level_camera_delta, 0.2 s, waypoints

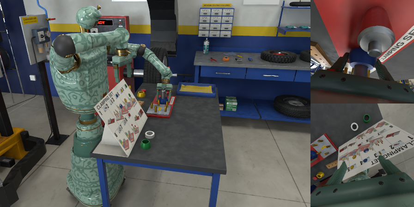R -171 384 1176, 0 100 0, -48 0 -88, 95. L 54 688 1570, -13 82 -56, 98 0 -22, 77. Base. Camera 723, 0 41 91, 100 1 0

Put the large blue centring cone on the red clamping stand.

R499500500 L500504501500500500490
